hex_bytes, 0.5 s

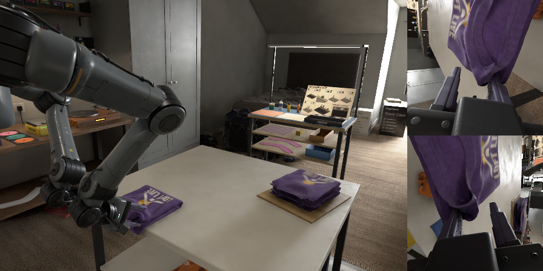R -210 529 832, 52 50 69, 30 -87 40, 45. L -338 529 927, 52 50 69, -30 87 -40, 45. Base. Camera 577, 0 29 96, 100 -1 0

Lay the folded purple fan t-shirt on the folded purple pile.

8067B87197687FB7FA5DF8028457168918037F95C8800800800
